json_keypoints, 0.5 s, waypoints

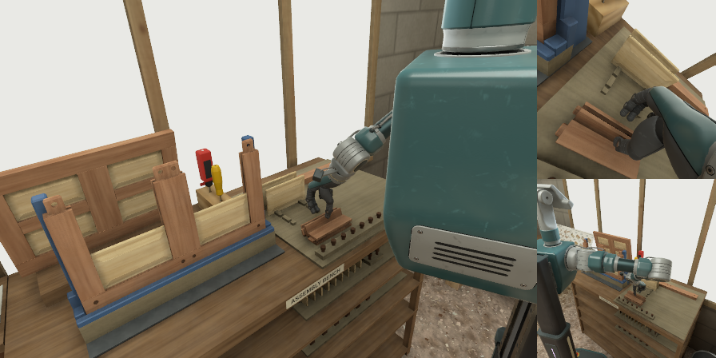R 358 -374 63, -6 3 -100, 91 -41 -6, 35, tips 15 22 124, 24 72 125, 6 72 126, -10 40 66, -21 39 60. Base. Camera 69 388 567, 47 -77 -43, -87 -49 -8
{"arm": {"points": [364.6, -377.7, 182.4, 332.7, -363.1, 64.4, 382.5, -385.6, 60.9], "thumb": [15.1, 22.1, 124.4], "index": [23.7, 72.0, 125.4], "middle": [6.3, 71.7, 125.5], "ring": [-10.0, 40.4, 66.1], "little": [-21.2, 39.0, 59.9]}, "base": [0.0, 0.0, 0.000]}

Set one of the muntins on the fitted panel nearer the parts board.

{"arm": {"points": [396.0, -391.7, 171.3, 338.5, -365.1, 65.8, 385.9, -386.5, 48.8], "thumb": [15.3, 22.1, 124.4], "index": [23.7, 71.3, 125.4], "middle": [6.2, 71.6, 125.5], "ring": [-10.1, 40.4, 66.2], "little": [-20.6, 39.0, 59.9]}}
